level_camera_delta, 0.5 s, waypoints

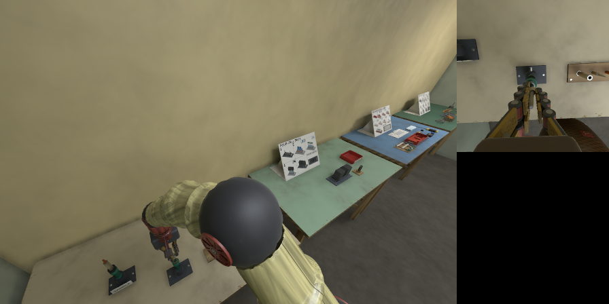R -229 749 320, 1 100 0, 87 -1 50, 9. Base. Camera 933, 0 57 82, 100 0 0

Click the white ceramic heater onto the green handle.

R500510500501500501491 B500500500
